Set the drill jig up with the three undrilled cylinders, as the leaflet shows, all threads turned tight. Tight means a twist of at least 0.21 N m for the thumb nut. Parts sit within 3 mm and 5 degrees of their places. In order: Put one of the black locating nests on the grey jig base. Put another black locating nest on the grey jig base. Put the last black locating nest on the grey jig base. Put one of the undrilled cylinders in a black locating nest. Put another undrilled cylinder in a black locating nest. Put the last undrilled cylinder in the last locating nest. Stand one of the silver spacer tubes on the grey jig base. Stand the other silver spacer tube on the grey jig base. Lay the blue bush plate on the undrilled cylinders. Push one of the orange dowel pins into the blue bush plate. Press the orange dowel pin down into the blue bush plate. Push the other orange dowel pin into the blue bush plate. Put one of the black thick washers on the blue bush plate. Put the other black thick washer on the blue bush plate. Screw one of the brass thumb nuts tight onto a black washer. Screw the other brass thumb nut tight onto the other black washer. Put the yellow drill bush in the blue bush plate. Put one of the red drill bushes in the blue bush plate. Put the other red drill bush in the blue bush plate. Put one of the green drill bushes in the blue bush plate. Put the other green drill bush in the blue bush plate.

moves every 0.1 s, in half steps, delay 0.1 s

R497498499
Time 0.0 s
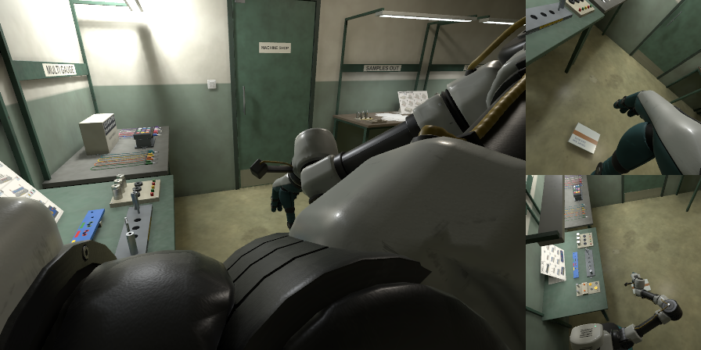C522 R514585385500600500471500596096t515488623i521606624m504606625r487607622l472604602e570499308

R497492499
R497476499e503484496
R496458497e503466496
R496444497e503452496
R498448496e503454496
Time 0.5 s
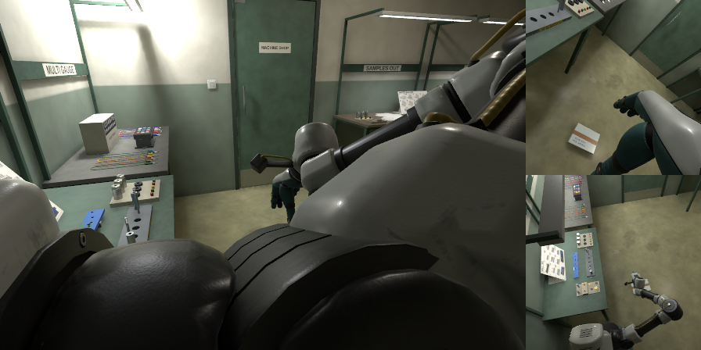C522 R514581385500600500471500596096t515488623i521606624m504606625r487607622l472604602e569495308

R499452498e502458499
R499462498e501460502
R497478499e500474504
hold
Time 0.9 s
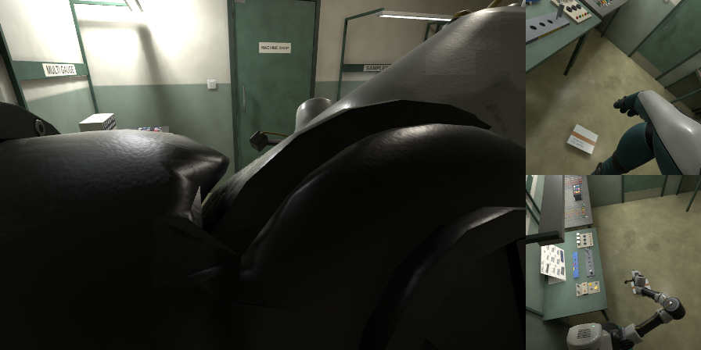C522 R514572385500600500471500596096t515488623i521606624m504606625r487607622l472604602e569486308

hold
hold
hold
hold
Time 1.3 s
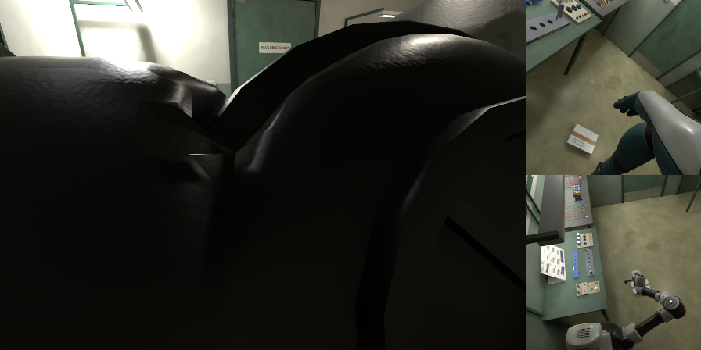C522 R514572385500600500471500596096t515488623i521606624m504606625r487607622l472604602e569484308

R497496499
R500496500
R505496502502502499500
R513496503504504498500
R519498502506506499500
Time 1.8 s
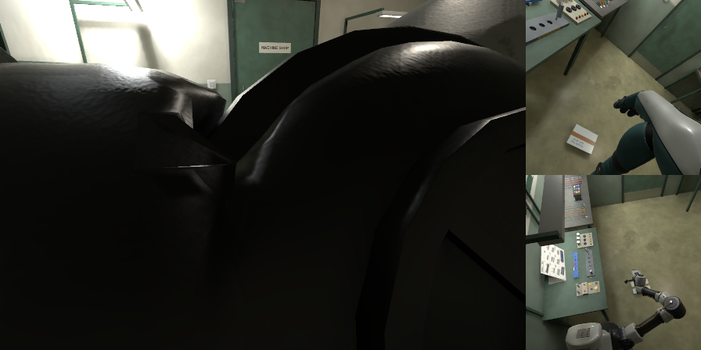C522 R514571385500600500472500596096t515488623i521606624m504606625r487607622l472604602e569485308

R523498502506508499500
R530498503506510499500
R535498503508510498500
R538502504508512498500
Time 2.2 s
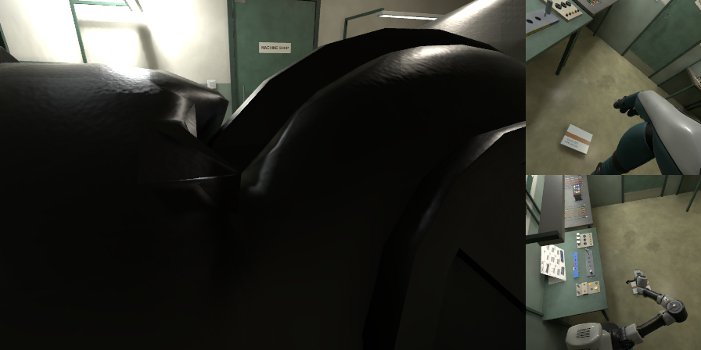C522 R519571386501600504477496597096t515488623i521606624m504606625r487607622l472604602e574491304

R538504501508514498500
R540508500507516496500
R539512499505516497500
R538516497505518497500
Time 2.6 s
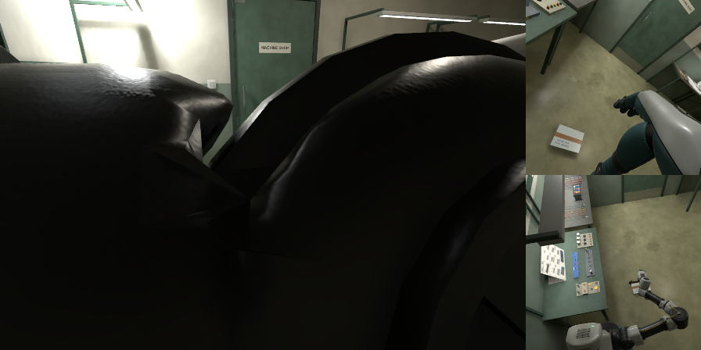C522 R528573387502600509486491599096t515488623i521606624m504606625r487607622l472604602e581505298

R534518492504518498500
R529522490502518499500
R523526489500518500500
R518528487500518500500e488610470
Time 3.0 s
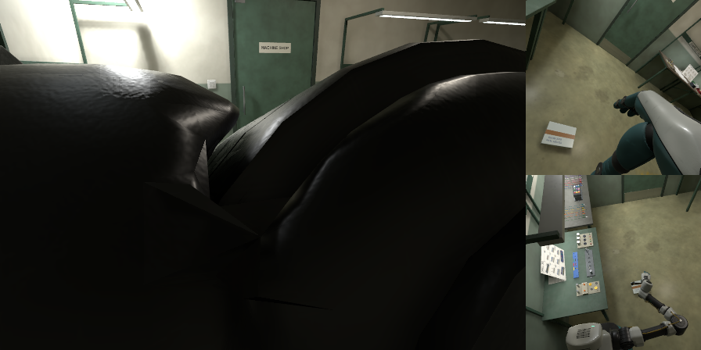C522 R535576386504599511496489599096t515488623i521606624m504606625r487607622l472604602e584523292

R511530486498518501500e478624469
R503532483496516502500e469618473
R498530483495516503500
R494528483493514504500
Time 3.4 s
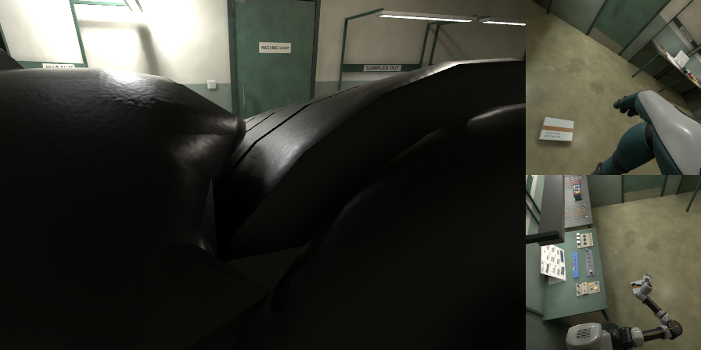C522 R538583383504599510509490599096t515488623i521606624m504606625r487607622l472604602e580544287

R488528484493512504500
R486526485493510504500
R484522486493508504500
R485518487495506503500
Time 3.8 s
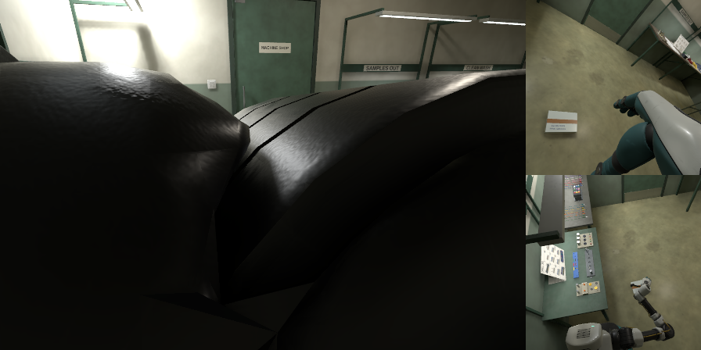C522 R537589379502600505518495598096t515488623i521606624m504606625r487607622l472604602e572560284

R483514488495506503500
R485510492
R488506495496504502500
hold
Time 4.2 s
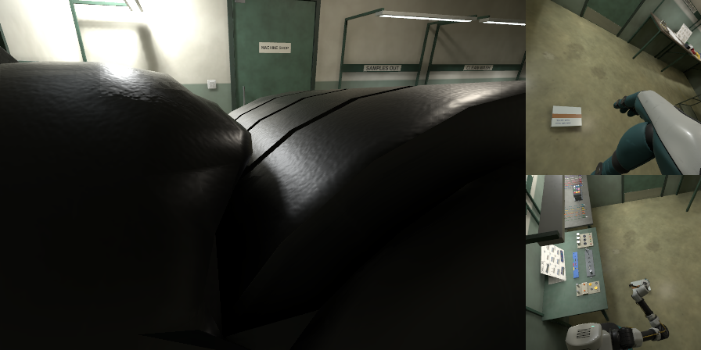C522 R534592377500600501522499598096t515488623i521606624m504606625r487607622l472604602e566568284

R495500498
hold
hold
hold
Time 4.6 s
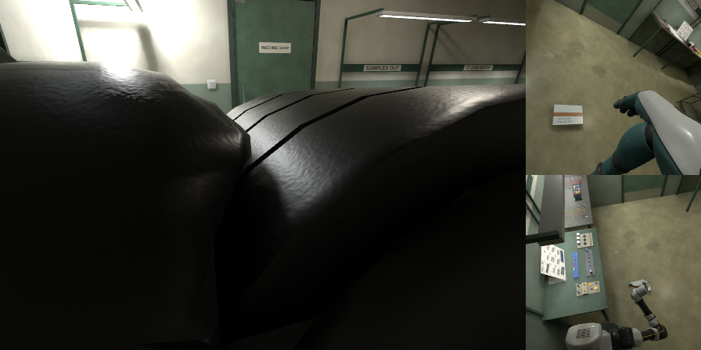C522 R534593376500600500523500597096t515488623i521606624m504606625r487607622l472604602e564570284

hold
hold
R496496500
R496494500
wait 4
Rr500499500
Ri501500500m501500500r500480501l501492504
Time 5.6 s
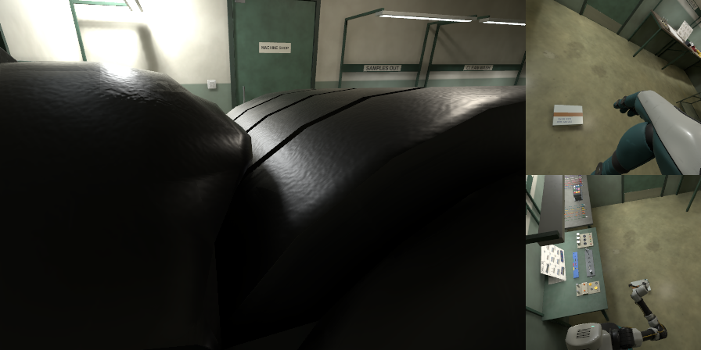C522 R534593376500600500523500597096t515488623i521606624m504606625r487607622l472604602e564570284

Ri502500500m502500500r501448487l503463506
Ri502500500r502439457l507440486
Rr502461448l506449460
Rr502488463l507477456
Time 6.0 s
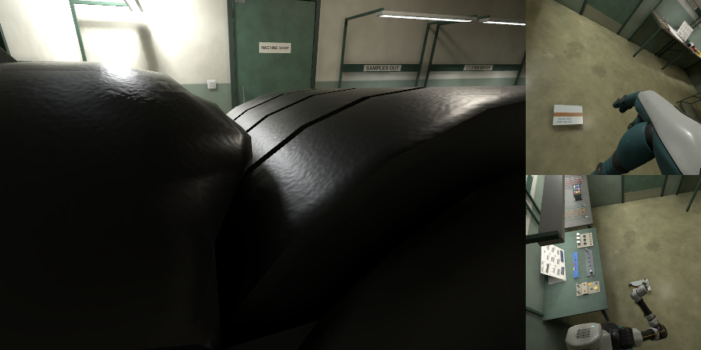C522 R534593376500600500523500597096t515488623i523605624m506606625r489552604l473561606e564570284

Rr501499489l501496476
Rr500500498l500500492
Rr500500498
Rl500500498 B500497500
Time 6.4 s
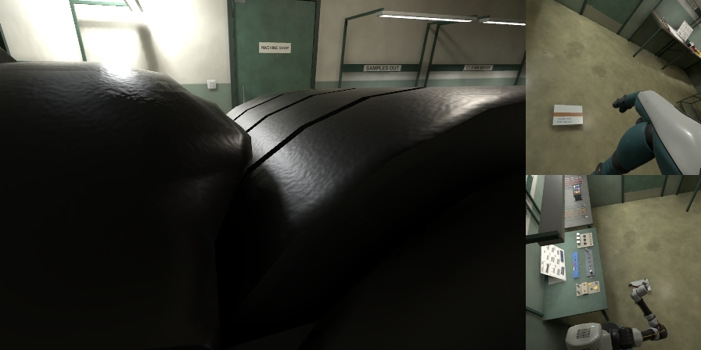C522 R534593376500600500523500597096t515488623i523606624m506606625r490540569l479538563e564570284

Rr500500498l500500498 B500492501
R498498501l500500498 B500485501
B501479502
Rl500500499 B501473502
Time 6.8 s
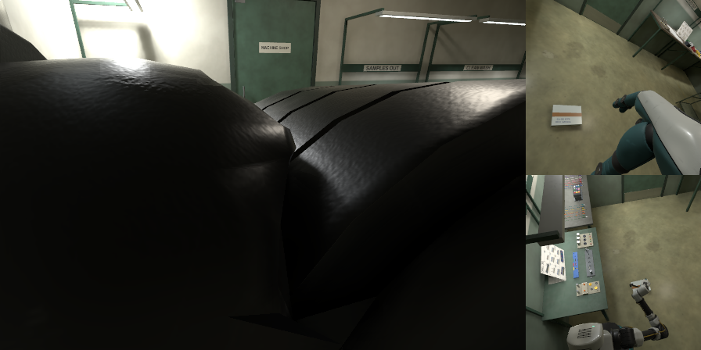C522 R535593377500600500523500597096t515488623i523606624m506606625r490540567l479538561e567570285

B501468503
B501463503
B501459503
B501455503
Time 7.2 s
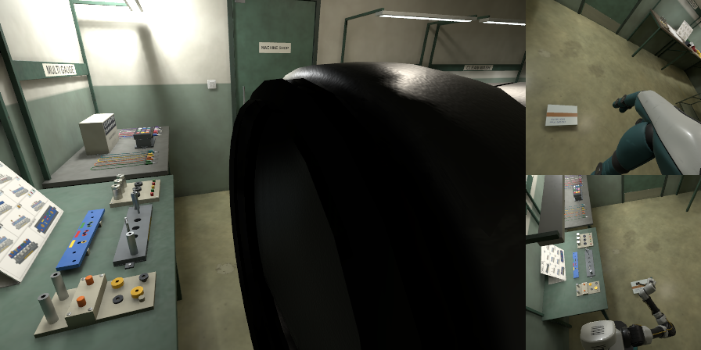C522 R549593382500600500522500598096t515488623i523606624m506606625r490540567l479538560e579570290

B502453504
B502450504
B502448504
B501448504
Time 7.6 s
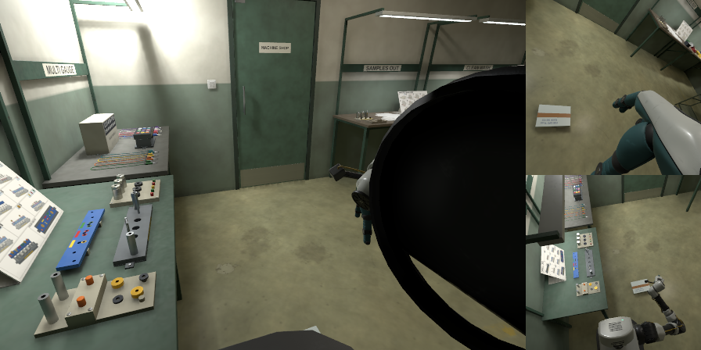C522 R564593389500600500521500598096t515488623i523606624m506606625r490540567l479538560e597570297

B501447505
B501448505
B502449504
B502452504
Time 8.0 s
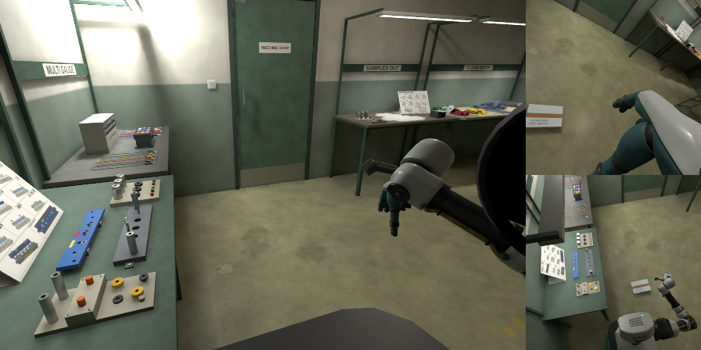C522 R586593398500600500520500598096t515488623i523606624m506606625r490540567l479538560e617570306

B501455504
B501459503
B501462503
B501466503
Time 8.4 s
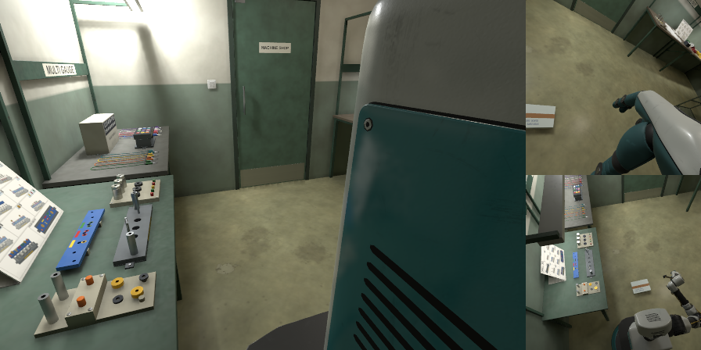C522 R601593405500600500519500598096t515488623i523606624m506606625r490540567l479538560e634570314

B501473502
B501478501
B500484501
B500490501
